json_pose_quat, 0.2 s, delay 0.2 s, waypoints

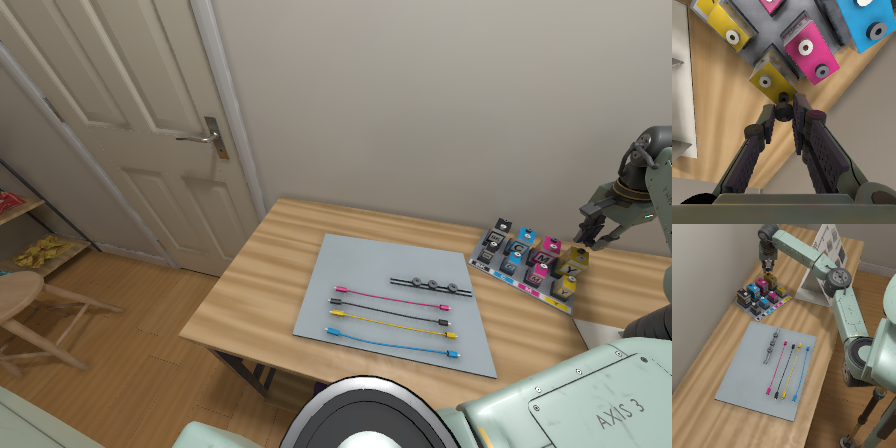R 791 -443 125, 12 -22 -97, 89 45 1, 20. Base. Head 19 43. Camera 235 27 523, 69 24 -68, 33 -95 0
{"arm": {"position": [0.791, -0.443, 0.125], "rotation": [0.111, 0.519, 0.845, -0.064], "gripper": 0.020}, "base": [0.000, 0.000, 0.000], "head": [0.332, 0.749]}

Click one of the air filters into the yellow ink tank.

{"arm": {"position": [0.791, -0.444, 0.125], "rotation": [0.112, 0.519, 0.845, -0.065], "gripper": 0.010}}
